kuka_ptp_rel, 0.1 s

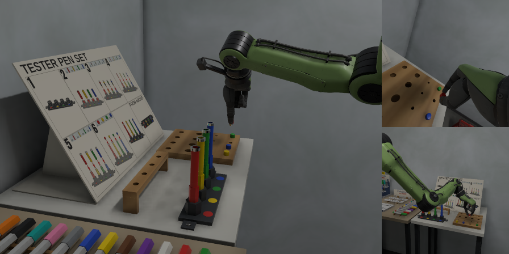R joints 12 39 89 -94 78, 462 -518 943, 0 -4 -100, 11 -99 4, 2, tips 15 34 124, 16 58 125, 7 44 65, -10 42 58. Torso joints 812. Camera 269 366 1208, 31 -90 -31, -94 -34 3

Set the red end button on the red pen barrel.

PTP_REL {A1 0.12, A2 -0.05, A3 4.19, A4 -3.46, A5 -0.37}
GRIP(0.0)
